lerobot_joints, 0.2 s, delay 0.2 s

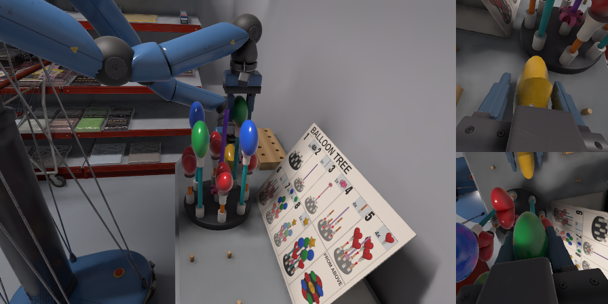R joints -38 51 55 0 -106 -71, 567 168 288, 0 0 -100, 95 32 0, 42. L joints 30 24 45 54 -86 -114, 538 274 64, 26 -77 -58, -95 -32 0, 63. Torso joints 817. Base. Camera 644 -562 622, -12 84 -53, 98 17 6
{"right_j1.pos": -38.1, "right_j2.pos": 50.8, "right_j3.pos": 55.1, "right_j4.pos": 0.3, "right_j5.pos": -105.9, "right_j6.pos": -70.7, "right_grip.pos": 45, "left_j1.pos": 30.1, "left_j2.pos": 23.5, "left_j3.pos": 45.0, "left_j4.pos": 53.5, "left_j5.pos": -86.4, "left_j6.pos": -113.9, "left_grip.pos": 67, "t1.pos": 816.9, "forward.pos": 0.0, "left.pos": 0.0, "turn_left.pos": 0.0}

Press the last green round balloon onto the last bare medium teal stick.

{"right_j1.pos": -38.1, "right_j2.pos": 50.8, "right_j3.pos": 52.4, "right_j4.pos": 0.3, "right_j5.pos": -103.1, "right_j6.pos": -70.7, "right_grip.pos": 38, "left_j1.pos": 30.1, "left_j2.pos": 23.6, "left_j3.pos": 44.8, "left_j4.pos": 53.5, "left_j5.pos": -86.4, "left_j6.pos": -114.0, "left_grip.pos": 67, "t1.pos": 816.9, "forward.pos": -0.1, "left.pos": 0.0, "turn_left.pos": 0.0}
